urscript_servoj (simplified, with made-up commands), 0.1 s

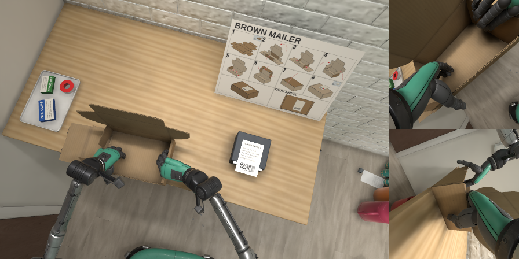R joints 60 17 -54 69 82 -45 -85, 635 45 886, 59 22 -78, -18 97 14, 4, tips 20 40 124, 20 59 123, 5 58 124, -12 57 121, -27 59 109. L joints 48 26 -23 82 35 -93 5, 576 235 882, -29 7 -96, -93 21 29, 88, tips 15 5 124, 20 -102 124, 4 -96 126, -12 -98 121, -28 -98 106. Torso joints 258. Base. Camera 504 -63 1874, 25 4 -97, 15 -99 0
right: servoj([1.0386, 0.3013, -0.9475, 1.1967, 1.4232, -0.7910, -1.4921])
right: rq_move(245)
right: set_thumb([0.020, 0.040, 0.124])
right: set_index([0.020, 0.059, 0.123])
right: set_middle([0.005, 0.058, 0.124])
right: set_ring([-0.012, 0.057, 0.121])
right: set_little([-0.027, 0.059, 0.109])
left: servoj([0.8304, 0.4492, -0.3993, 1.4365, 0.6121, -1.6235, 0.0908])
left: rq_move(20)
left: set_thumb([0.015, 0.005, 0.124])
left: set_index([0.020, -0.102, 0.124])
left: set_middle([0.004, -0.096, 0.126])
left: set_ring([-0.012, -0.098, 0.121])
left: set_little([-0.028, -0.098, 0.106])
set_torso([0.258])
set_base([0.000, 0.000, 0.0000])

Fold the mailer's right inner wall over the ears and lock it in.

right: servoj([0.9739, 0.3068, -0.9029, 1.1826, 1.5190, -0.7654, -1.6921])
right: rq_move(255)
right: set_thumb([0.019, 0.067, 0.111])
right: set_index([0.020, 0.050, 0.120])
right: set_middle([0.005, 0.054, 0.122])
right: set_ring([-0.012, 0.055, 0.120])
left: servoj([0.8454, 0.4383, -0.4115, 1.3986, 0.6064, -1.6287, 0.0875])
left: rq_move(6)
left: set_thumb([0.015, 0.004, 0.125])
left: set_index([0.021, -0.105, 0.123])
left: set_middle([0.003, -0.104, 0.125])
left: set_little([-0.028, -0.099, 0.106])
set_torso([0.257])
